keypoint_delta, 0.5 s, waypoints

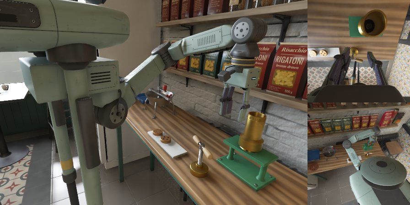R 264 215 516, 1 100 1, 46 0 -89, 48. Base. Camera 451, 1 34 94, 100 -2 0

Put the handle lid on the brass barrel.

R430555497462499444535499553 B500500500
